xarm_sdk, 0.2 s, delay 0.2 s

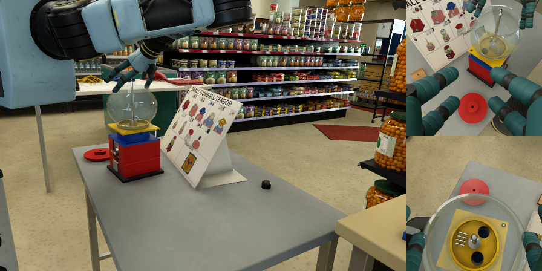R 366 -7 305, 1 68 -73, 100 -1 0, 112, tips 19 -73 127, 19 73 127, -19 63 131, -19 -64 131. L 350 216 384, 27 -71 -65, -94 -35 0, 32, tips 19 24 131, 19 -24 131, -19 -24 131, -19 24 131. Base. Camera -263 -770 432, 77 56 -30, 60 -80 3
right.set_servo_cartesian([366.4, -7.3, 305.5, 179.9, -43.1, 89.4])
right.set_gripper_position(850)
right.move_thumb(18.8, -72.7, 127.0)
right.move_index(18.6, 72.7, 127.4)
right.move_middle(-18.6, 62.9, 131.1)
right.move_ring(-18.6, -63.5, 130.7)
left.set_servo_cartesian([349.9, 216.4, 383.9, -179.8, -49.4, -69.7])
left.set_gripper_position(244)
left.move_thumb(18.9, 24.0, 131.1)
left.move_index(18.6, -24.2, 130.9)
left.move_middle(-18.6, -24.2, 130.8)
left.move_ring(-18.6, 24.0, 130.9)
base.move(0.0, 0.0, 0.0)

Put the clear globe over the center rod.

right.set_servo_cartesian([365.6, -7.5, 294.7, 179.9, -43.0, 89.5])
right.move_thumb(18.8, -73.5, 127.8)
right.move_index(18.6, 73.2, 127.6)
right.move_middle(-18.6, 45.4, 134.9)
right.move_ring(-18.6, -46.1, 134.6)
left.set_servo_cartesian([349.8, 216.1, 384.0, -179.8, -49.4, -69.7])
left.move_thumb(18.9, 24.2, 130.7)
left.move_index(18.6, -24.8, 130.6)
left.move_middle(-18.6, -24.3, 130.8)
left.move_ring(-18.6, 23.9, 130.7)
